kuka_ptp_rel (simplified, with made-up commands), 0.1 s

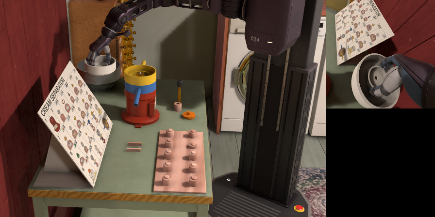R joints 92 91 -103 87 80 -43 17, 441 -538 195, 0 0 -100, 96 -28 0, 56, tips 13 5 104, 20 73 106, 5 73 105, -9 34 48, -18 35 43. Torso joints 666. Base. Camera 1696 697 892, -72 -53 -45, -60 80 2

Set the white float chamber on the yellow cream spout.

PTP_REL {A1 0.69, A2 1.81, A3 1.97, A4 4.96, A5 -0.50, A6 -2.83, A7 0.43}
GRIP(40.9)
